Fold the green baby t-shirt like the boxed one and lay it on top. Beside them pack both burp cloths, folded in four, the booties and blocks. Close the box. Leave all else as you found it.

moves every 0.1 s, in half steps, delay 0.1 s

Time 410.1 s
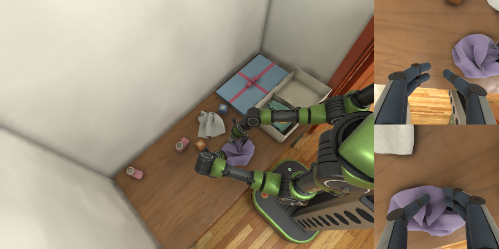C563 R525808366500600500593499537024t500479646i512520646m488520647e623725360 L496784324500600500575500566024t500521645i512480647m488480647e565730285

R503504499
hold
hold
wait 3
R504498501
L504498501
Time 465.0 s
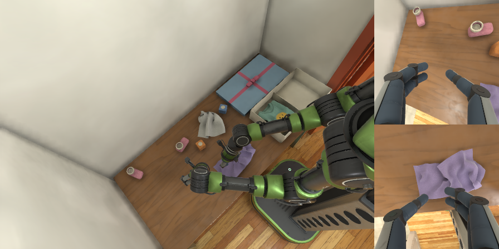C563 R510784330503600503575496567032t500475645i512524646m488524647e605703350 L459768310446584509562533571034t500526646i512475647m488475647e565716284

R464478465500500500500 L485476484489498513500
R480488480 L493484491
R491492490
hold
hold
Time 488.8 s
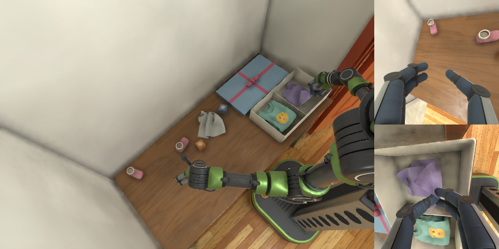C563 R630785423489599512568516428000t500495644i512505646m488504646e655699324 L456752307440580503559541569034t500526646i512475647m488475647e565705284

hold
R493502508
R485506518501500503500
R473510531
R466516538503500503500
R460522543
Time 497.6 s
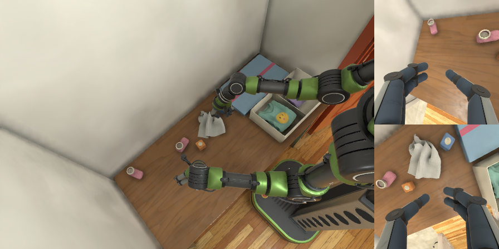C563 R505758383500600500595500530027t500478646i512522647m488521647e605691367 L456752307440580503559541569034t500526646i512475647m488475647e565705284

hold
hold
R502502501 L502502501
R503512499e497512501 L502510501e498512499
R504526500e497526501 L503524499e498528499
R504542500e499542502 L503540499e498542499
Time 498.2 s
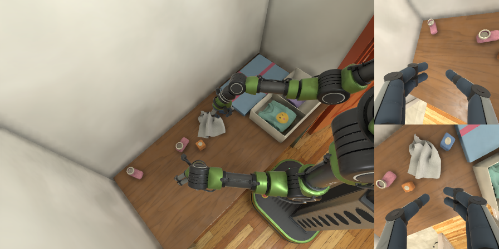C563 R505759383500600500595500530027t500478646i512522647m488521647e605692367 L456753307440580503559541569034t500526646i512475647m488475647e565705284

R504554501e497548501 L503554499e498550499
R502560501e496550500 L502560501e498552499
R502558501e497550501 L502558501e500552500
R503552499e497550501 L503552499e500552500
R503550499e497550501 L504550500e500552500
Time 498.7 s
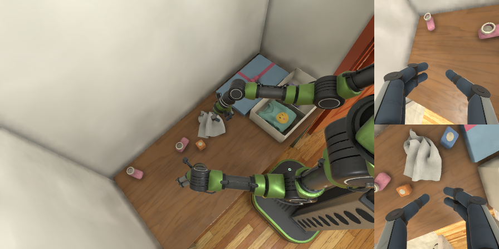C563 R505770383500600500595500530027t500478646i512522647m488521647e605701367 L456764307440580503559541569034t500526646i512475647m488475647e565715284

R503548499e497552501 L504548500e500552500
R503552499e497552501 L504550501e498552499
R503550499e497552501 L502550501e497552501
R503550499e497552501 L503550499e497552501
R502550501e499552502 L503550499e498552499
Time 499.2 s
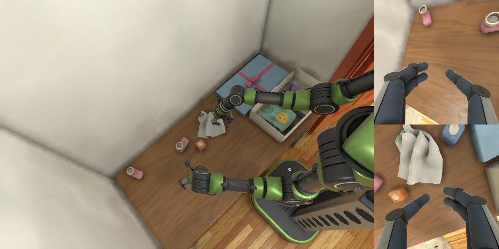C563 R505782383500600500595500530027t500478646i512522647m488521647e605713367 L456775307440580503559541569034t500526646i512475647m488475647e565726284

R504552501e499552502 L503550499e498552499
R504546501e499552502 L503546499e498552499
R504536500e500552500 L502536501e497550501
R503520499e500534500 L502520501e497534501
hold
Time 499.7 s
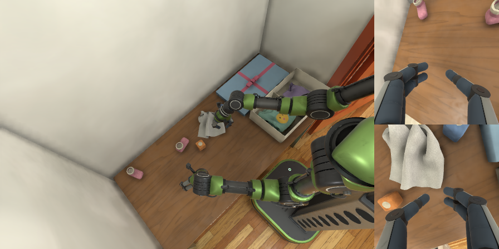C563 R505792383500600500595500530027t500478646i512522647m488521647e605724367 L456786307440580503559541569034t500526646i512475647m488475647e565738284

hold
hold
R496518505500506500500
R488538510500514500500
R482554513500518500500
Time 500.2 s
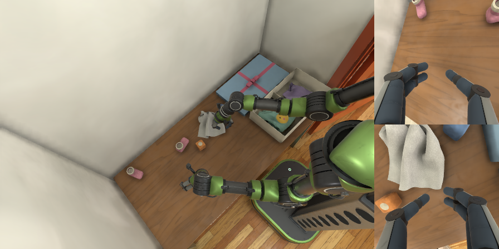C563 R505794383500600500596500529027t500478646i512522647m488521647e605726367 L456787307440580503559541569034t500526646i512475647m488475647e565740284

R483558511500520500500
R489560506500516500500
R494558504
R499540502
R502520501501502503500
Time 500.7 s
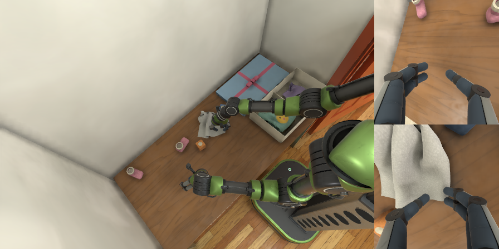C563 R501806385501600500598499518027t500477646i512522647m488521647e598721369 L456787307440580503559541569034t500526646i512475647m488475647e565740284

hold
hold
R503498499500500500500
hold
hold
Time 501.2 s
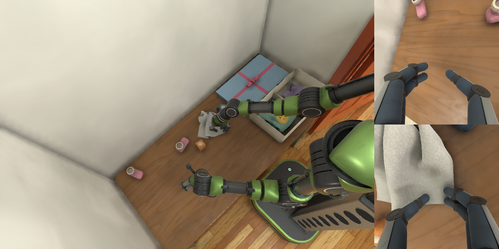C563 R501809386500600500599500517027t500477646i512522647m488521647e597720369 L456787307440580503559541569034t500526646i512475647m488475647e565740284

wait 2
R504500500
R504504500
R503506499
R502508501
R503508499
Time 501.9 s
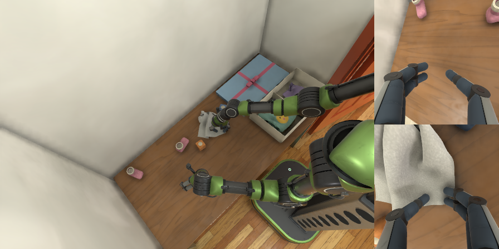C563 R501810385500600500599500517027t500477646i512522647m488521647e596720369 L456787307440580503559541569034t500526646i512475647m488475647e565740284

R503508499
R503508499
hold
hold
R504506500
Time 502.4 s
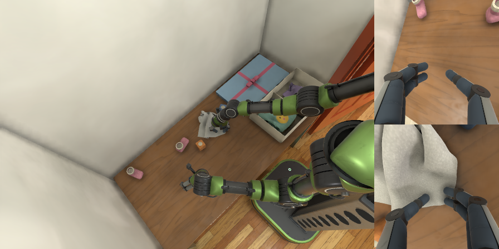C563 R501811385500600500599500517027t500478646i512522647m488521646e594718370 L456787307440580503559541569034t500526646i512475647m488475647e565740284

hold
Rm500501500
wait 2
Rt500505500i500495500m500496501
hold
Rt500505500
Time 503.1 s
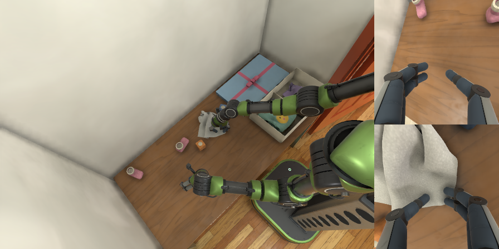C563 R501811386500600500599500517023t500480646i512520646m488520646e594718370 L456787307440580503559541569034t500526646i512475647m488475647e565740284

Rt500505500i500495500m500495500
Rt500505500i500495500
Rt500505500m500496500
Rt500505500i500496500m500496500
Rt500505500i500496500
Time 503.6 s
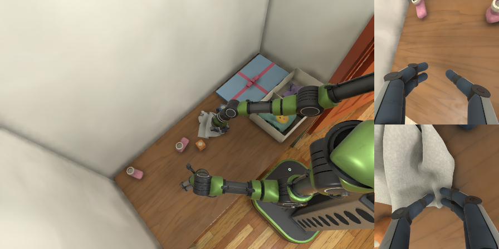C563 R501811386500600500599500517011t500487645i512514646m488515646e594718370 L456787307440580503559541569034t500526646i512475647m488475647e565740284

Rt500505500i500496500m500497501
Rt500505500i500496500m500497501
Rt500505500i500496500m500496500
Rt500505500i500496500m500496500
Rt500505500i500496500m500496500
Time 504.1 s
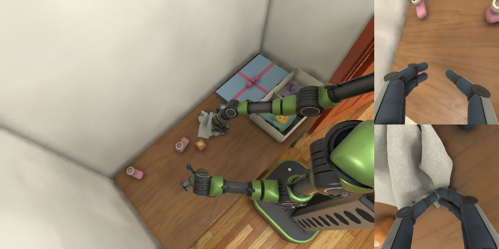C563 R501811386500600500599500517000t500494646i512508646m488510646e595718370 L456787307440580503559541569034t500526646i512475647m488475647e565740284

Rt500501500i500495500m500495500
Rt500500499i500494500m500495500
Ri500493499m500499500
R504506500t500511495i500493496m500494497
Rt500520490i500488493m500488494
R504504500t500526485i500483490m500483491
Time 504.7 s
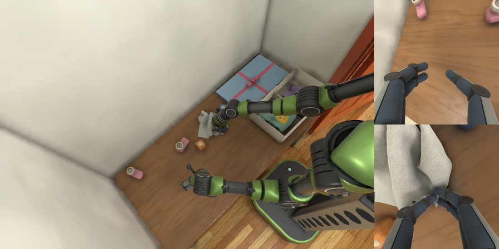C563 R501811386500600500599500517000t500493646i512505647m488507646e595718370 L456787307440580503559541569034t500526646i512475647m488475647e565740284

hold
R507504498
R507506498
hold
hold
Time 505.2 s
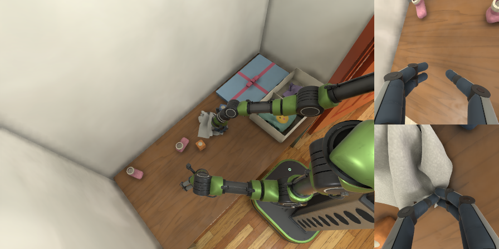C563 R501811386500600500599500517000t500495645i512506646m488506646e595718370 L456787307440580503559541569034t500526646i512475647m488475647e565740284

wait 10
R507502498 L503494499
R507490498e496480500 L503480499e500482500
R505470498e496462500 L503462499e500464500
R503450499e497448501 L502446501e498450499
R503440499e500448500 L504440500e498448499
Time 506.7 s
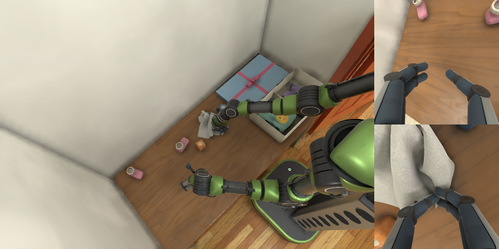C563 R501810385500600500599500517000t500496645i512505646m488506645e595716370 L456784307440580503559541569034t500526646i512475647m488475647e565737284

R504444500e499446502 L504446500e498448499
R504458500e493448502 L503460499e498454499
L502480501
R502492501
hold
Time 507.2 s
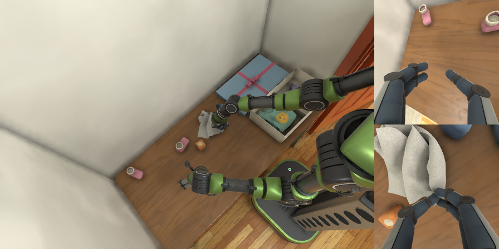C563 R501800385500600500599500517000t500496645i512505646m488506645e595706370 L456775307440580503559541569034t500526646i512475647m488475647e565727284

hold
hold
hold
R517490496500498500500
R528484494
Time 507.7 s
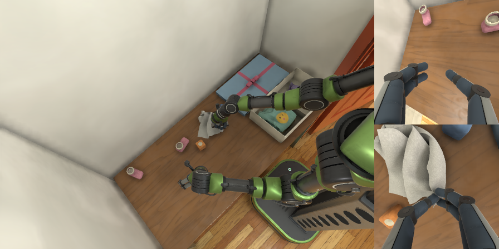C563 R501800386500600500599500517000t500496645i512505646m488506645e594706370 L456775307440580503559541569034t500526646i512475647m488475647e565727284

R549476489500494500500
R561470485500492500500
R571470482500492500500
R574474479500492500500
R575482477500490500500
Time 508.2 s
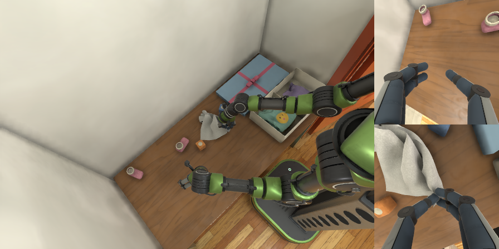C563 R512794383500600500598500521000t500496645i512505646m488506645e609716366 L456775307440580503559541569034t500526646i512475647m488475647e565727284

R574488475500488500500
R575492473500486500500
R575494471500486500500
R575496471500486500500
R573496470500486500500
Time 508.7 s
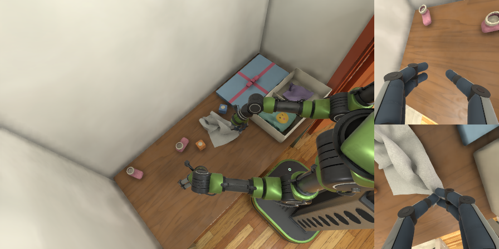C563 R528792377499600500595500530000t500496645i512505646m488506645e626723362 L456775307440580503559541569034t500526646i512475647m488475647e565727284

R569498471498486499500
R562498472498488499500
R552498477499490497500
R539498483501492498500
R523498490
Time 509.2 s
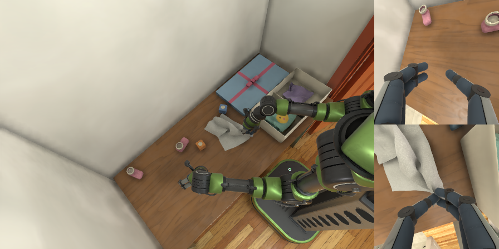C563 R541792371500600500592500539000t500496645i512505646m488506645e640726358 L456775307440580503559541569034t500526646i512475647m488475647e565727284

R513500494500498500500
hold
hold
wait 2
L517502513500504496500t500497500i500502500m500502500
L534508530500506489500t500490497i500507498m500507498
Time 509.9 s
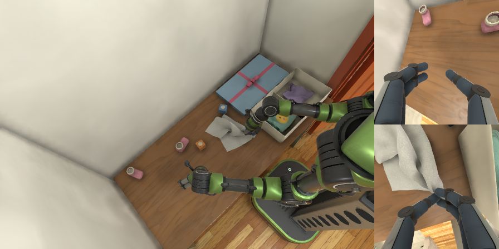C563 R543792370500600500592500540000t500496645i512505646m488506645e643727358 L456775307440580503559541569034t500526646i512475647m488475647e565727284

L555518551498508482500t500497499i500503499m500503499
L569524565498510478500t500491497i500508498m500508498
R502498501 L579528573497512475500t500503501i500499501m500499501
L582530576497514473500m500498501
L584530577498514471500t500505502
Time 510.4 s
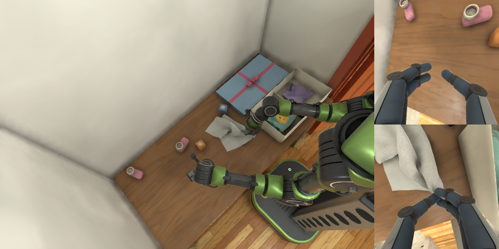C563 R543792370500600500592500540000t500496645i512505646m488506645e643727358 L467779318451587505568534565019t500518643i512482645m488482645e567727284

L582532576498514471500
L583532574496514471500
L583532574495514473500
L583532574495516474500
L583530574493518474500
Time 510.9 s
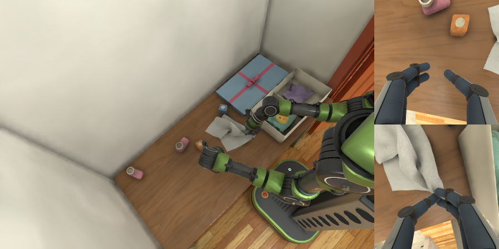C563 R543792370500600500592500540000t500496645i512505646m488506645e642727358 L485786334471595506580521557027t500523645i512479646m488479646e566727285

L585530575493518474500
L585532575493518474500
L582540572491518473500
L579548569491520473500
L564560557493518478500
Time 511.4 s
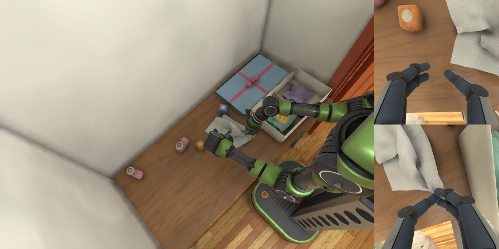C563 R543792370500600500592500540000t500496645i512505646m488506645e643727358 L503794350490599503589508545027t500523645i512479646m488479646e562727289

L552566543497514486500
L535564526
L524550516501506498500
L512532507
hold
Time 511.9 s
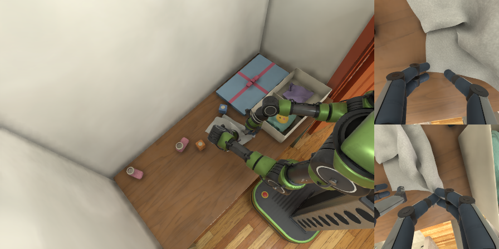C563 R543792371500600500592500540000t500496645i512505646m488506645e643727358 L514807359500600499593500536027t500523645i512479646m488479646e557726295

hold
hold
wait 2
L503502499
L503504499
L503506499
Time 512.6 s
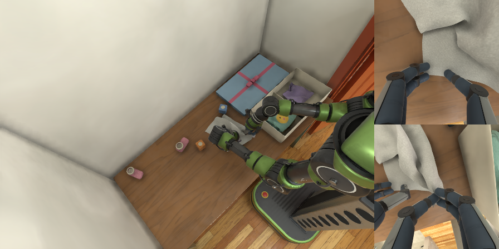C563 R543792370500600500592500540000t500496645i512505646m488506645e643727358 L514809359500600500594500535027t500523645i512479646m488479646e556725296

L502506501
L503506499
L503504499
L503504499
hold
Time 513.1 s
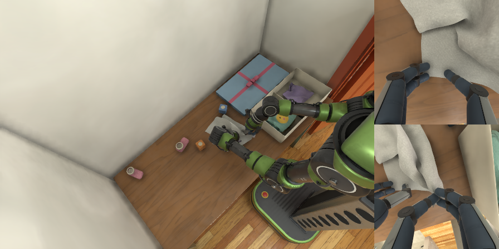C563 R543792370500600500592500540000t500496645i512505646m488506645e643727358 L515811360500600500594500535027t500523645i512479646m488479646e556725296

L501502498
Li500499500
hold
Lm500499501
Li500498501
hold
L503504499m500498501
hold
hold
Li500498501
Lm500497501
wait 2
Lt500495500i500504500m500504500
hold
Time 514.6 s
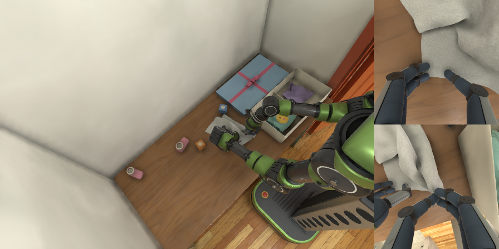C563 R543792370500600500592500540000t500496645i512505646m488506645e642727358 L514811360500600500594500535027t500523645i512478646m488479646e556725296

Lt500495500i500504500m500505500
L503506499t500495500i500504500m500504500
Lt500495500i500504500m500504500
Lt500495500i500504500m500504500
L501504498t500495500i500504500m500504500
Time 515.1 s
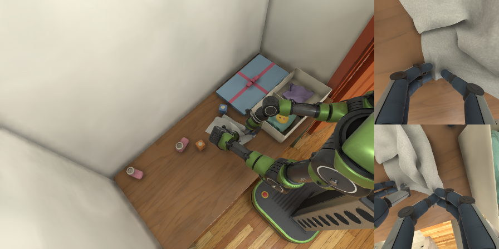C563 R543792370500600500592500540000t500496645i512505646m488506645e642727358 L515811360500600500594500535014t500516645i512485646m488485646e556725297

Lt500495500i500504500m500504500
Lt500495500m500504500
L501506496t500495500i500504500m500504500
Lt500495500m500504500
L501504496t500495500i500504500m500504500
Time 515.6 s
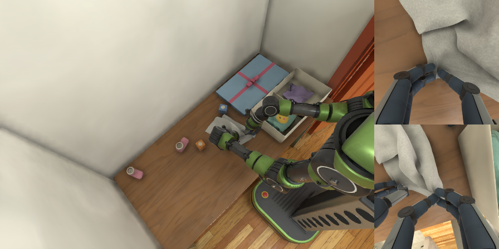C563 R543792370500600500592500540000t500496645i512505646m488506645e642727358 L515811360500600500594500535003t500510645i512490646m488491646e555725297

Lt500495500m500504500
Lt500497500i500504500m500504500
Lt500500499i500504500m500505500
Lt500500499i500505500m500505500
Li500505500m500506500
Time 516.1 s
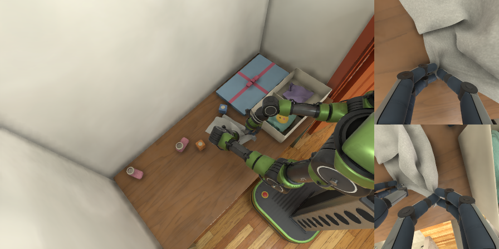C563 R543792370500600500592500540000t500496645i512505646m488506645e642727358 L514811360500600500594500535000t500510646i512494647m488496647e555725297

Lt500499500i500505500
Lt500498499i500501499m500501499
Lt500489495i500507496m500508496
Lt500480490i500514493m500514492
Lt500475487i500519491m500519490
Lt500476487i500518491
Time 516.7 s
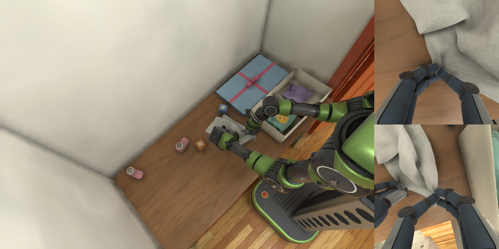C563 R543792370500600500592500540000t500496645i512505646m488506645e642727358 L514811360500600500594500535000t500509645i512496646m488498646e556725296

hold
hold
hold
L503506497
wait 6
L503504497
hold
hold
hold
R501490498e500492500 L503496497e500492500
R501476498e500476500 L503480497e500476500
R501456498e500460500 L503460499e500460500
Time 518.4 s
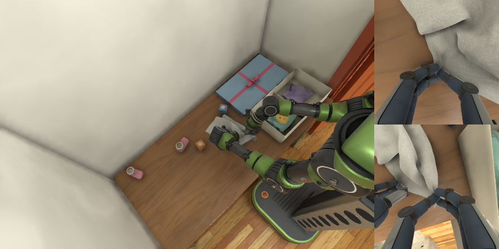C563 R543792370500600500592500540000t500496645i512505646m488506645e643726358 L514811360500600500594500535000t500508645i512497646m488498646e556725296

R503442499e500450500 L500440500e501450498
R503436499e500448500 L503436499e503448499
R502442501e500448500 L503440499e500448500
R502446501e497448501 L503446499e499448502
R502448501e497448501 L500448500e499448502
